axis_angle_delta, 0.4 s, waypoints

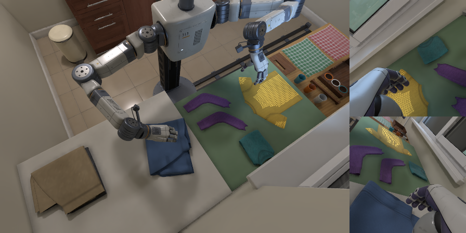R 495 -361 122, 7 16 -98, 40 90 18, 76, tips 15 2 125, 21 93 125, 4 93 125, -12 95 121, -28 96 107. L 454 164 212, 0 0 -100, -99 -14 0, 83, tips 15 2 125, 21 -96 125, 4 -96 125, -13 -96 122, -28 -97 106. Base. Camera 699 -446 914, -31 20 -93, 49 87 3

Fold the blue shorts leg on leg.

right position: -0.7 -4.4 -0.5; rotation: 0.48 -0.27 -0.83 7.9; gripper: 7.4; thumb: 0.0 0.3 0.0; index: 0.0 -0.2 0.0; middle: 0.0 -0.2 0.0; ring: 0.0 -0.2 0.0; little: 0.0 -0.1 0.0
left position: 0.0 0.0 0.0; gripper: 8.3; thumb: 0.0 0.0 0.0; index: 0.0 0.0 0.0; middle: 0.0 0.0 0.0; ring: 0.0 0.0 0.0; little: 0.0 0.0 0.0
base: 0.0 0.0 0.0
